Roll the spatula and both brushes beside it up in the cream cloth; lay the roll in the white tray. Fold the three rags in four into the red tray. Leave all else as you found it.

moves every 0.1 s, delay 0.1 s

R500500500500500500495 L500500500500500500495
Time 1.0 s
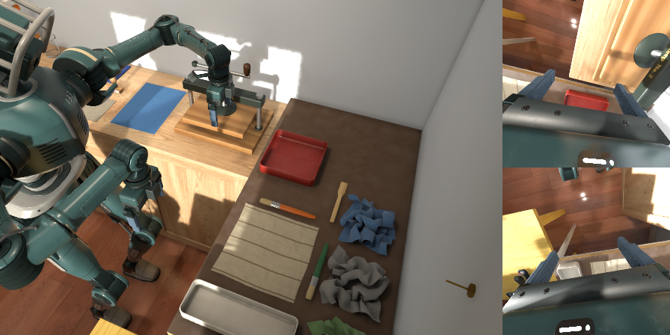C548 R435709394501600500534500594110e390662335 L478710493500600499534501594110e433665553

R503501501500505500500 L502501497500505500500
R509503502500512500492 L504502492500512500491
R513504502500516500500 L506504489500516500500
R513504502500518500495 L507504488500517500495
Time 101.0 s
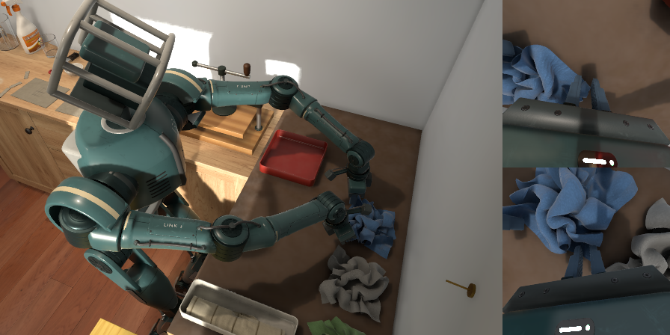C548 R577753401541590512527500404014e488688362 L585752435509600499513500599019e527680485

hold
R499503500 L501501500500500500503
hold
R499503500499500500497 L500501500500500500493
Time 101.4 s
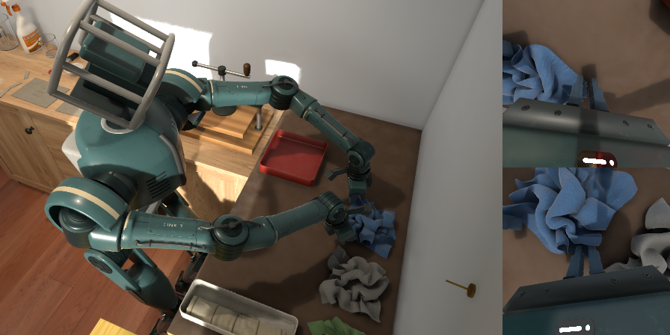C548 R577753401541590512527500404011e488688362 L586752435509600499513500599013e527680484

R499503500499500500506 L500500500500500500493
L500500500500500500493
L501500500500500500504
hold
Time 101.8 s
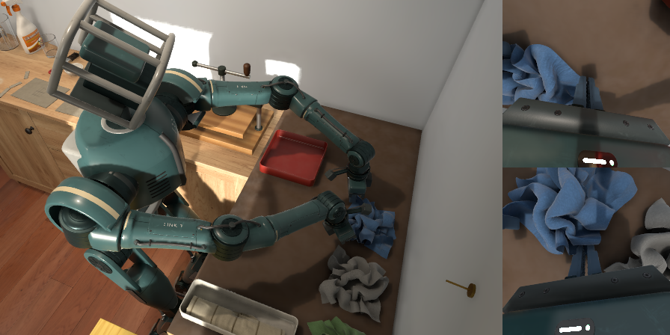C548 R577753401541590511526499404006e488688362 L586752435509600499513500599007e527680484

hold
R499503500500500501495 L500501500500500500495
hold
hold
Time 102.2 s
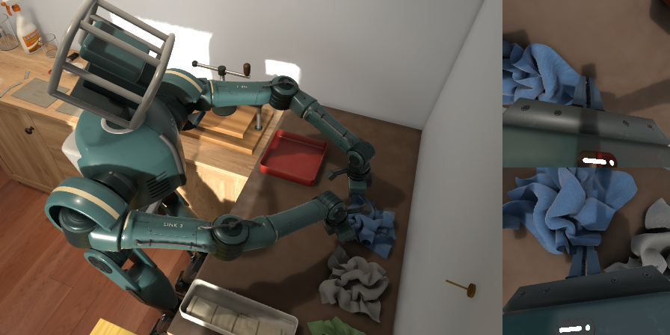C548 R577753401541591511526500404000e488688362 L586752435509600499513500599002e527680484

L500500500
hold
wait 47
R497499499
R494495498500500500510
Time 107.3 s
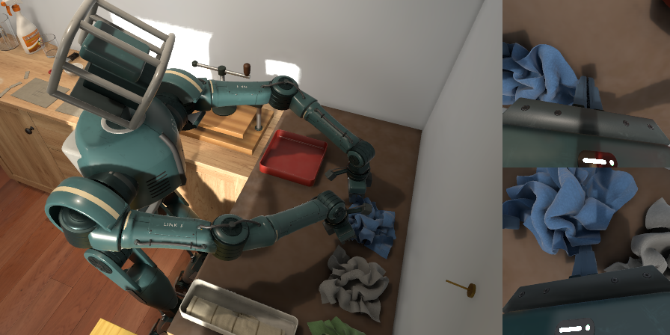C548 R576753401541591511526500404000e488688361 L586752435509600499513500599002e527680484

R494492498
R494492499500500500517
R495494500
R495495500500500501511
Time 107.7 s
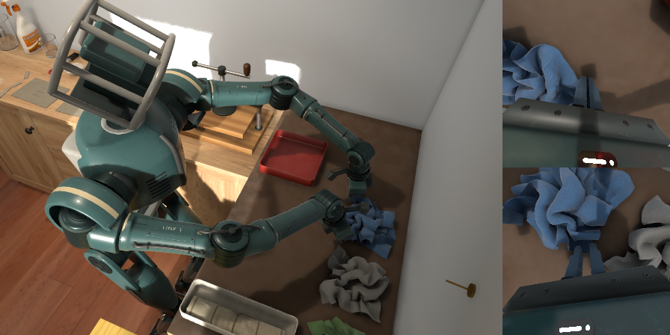C548 R574750400541590511526500404020e489686356 L586752435509600499513500599002e527680484

R495494500
R496494500
R497497499
hold
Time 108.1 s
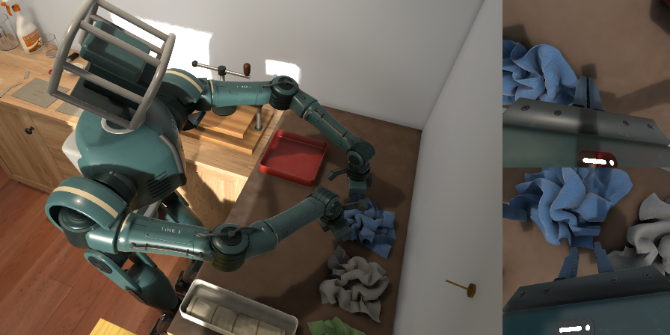C548 R572747400541591511526500404030e489684353 L586752435509600499513500599002e527680484

R500500500
hold
hold
R502502502500503500500
R504505503500507500500
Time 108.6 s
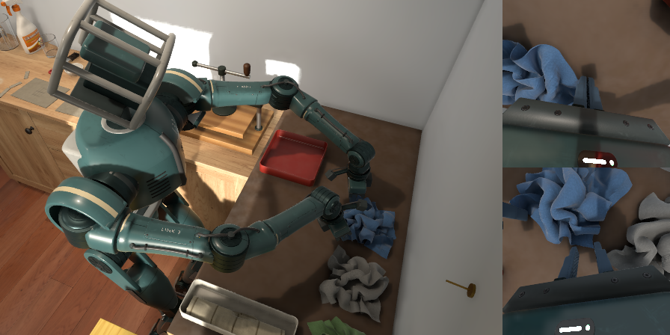C548 R572747400541591511526500403030e489684354 L586752435509600499513500599002e527680484

R504506503500509500500
R505506502499509500497
R505506502499509499500
R504506503500509499500
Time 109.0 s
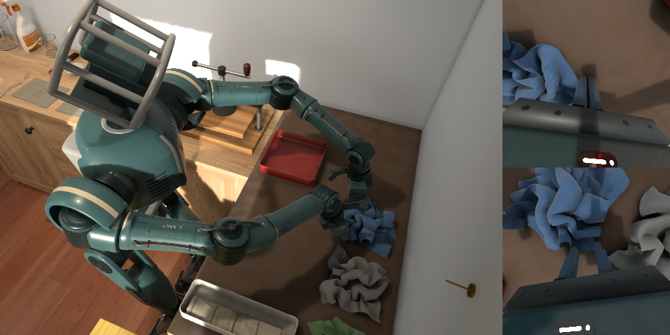C548 R574750401541591505513499401027e489686361 L586752435509600499513500599002e527680484

R504506502500507500500
R504506501500504500500
R503507500500502500500
R502507500
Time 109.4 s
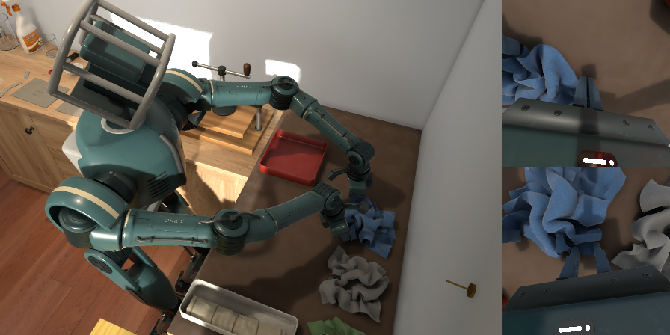C548 R576753402542591501504499400027e488687366 L586752435509600499513500599002e527680484

R501505500500500500497
R500505500
hold
hold
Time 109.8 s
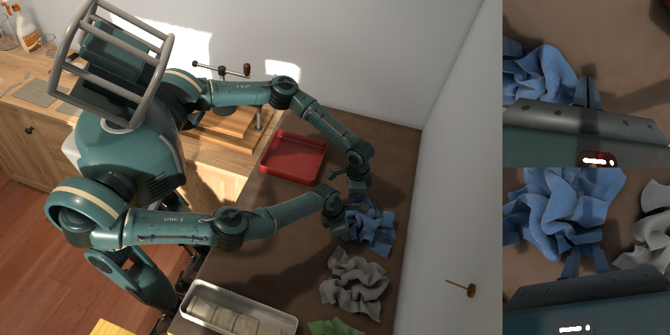C548 R576753402543590501504499400024e488687367 L585752435509600499513500599002e527680484

hold
hold
R500505500500500501495
hold
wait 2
